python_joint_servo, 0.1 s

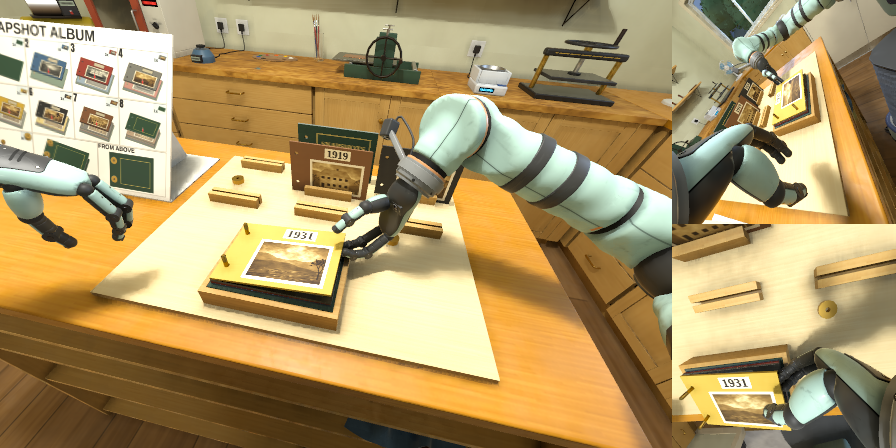R joints 89 66 -48 100 -87 100 -74, 508 -84 79, -24 94 -25, -6 -28 -96, 27, tips 12 19 104, 19 59 106, 5 59 105. L joints 85 81 -38 101 147 -95 -1, 526 224 101, 0 0 -100, -26 97 0, 36, tips 13 -15 104, 20 -63 105, 6 -64 105. Torso joints 111. Base. Head -10 23. Camera 253 -15 336, 73 -16 -66, -17 -98 6
right.servo_j([1.554, 1.149, -0.843, 1.752, -1.512, 1.747, -1.288])
right.gripper.move(0.027)
right.move_thumb(0.012, 0.019, 0.104)
right.move_index(0.019, 0.059, 0.106)
right.move_middle(0.005, 0.059, 0.105)
left.servo_j([1.482, 1.408, -0.665, 1.771, 2.557, -1.657, -0.018])
left.gripper.move(0.036)
left.move_thumb(0.013, -0.015, 0.104)
left.move_index(0.020, -0.063, 0.105)
left.move_middle(0.006, -0.064, 0.105)
torso.move(0.111)
base.move(0.000, 0.000, 0.000)
head.move(-0.176, 0.403)

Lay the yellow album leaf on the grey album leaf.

right.servo_j([1.545, 1.222, -0.829, 1.767, -1.505, 1.774, -1.353])
right.gripper.move(0.029)
right.move_thumb(0.013, 0.019, 0.105)
right.move_index(0.020, 0.060, 0.106)
right.move_middle(0.006, 0.061, 0.105)
left.servo_j([1.482, 1.409, -0.664, 1.771, 2.558, -1.658, -0.019])
left.move_index(0.020, -0.064, 0.105)
left.move_middle(0.006, -0.063, 0.105)
head.move(-0.175, 0.403)
